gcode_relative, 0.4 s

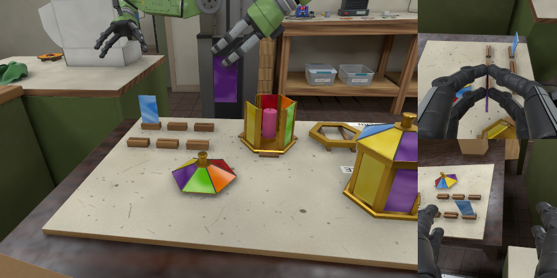R 309 -316 241, 85 17 -50, 15 -99 -9, 126, tips 18 -74 147, 18 74 147, -18 74 147, -18 -74 147. L 558 46 267, 1 -77 -64, -100 -1 0, 0, tips 18 6 146, 18 -7 146, -18 -8 146, -18 8 146. Base. Camera 1193 120 395, -87 -15 -48, -15 99 -4

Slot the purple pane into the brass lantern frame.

T1 G91 G1 X0.0 Y0.3 Z0.1
T2 G91 G1 X0.3 Y82.3 Z-0.8
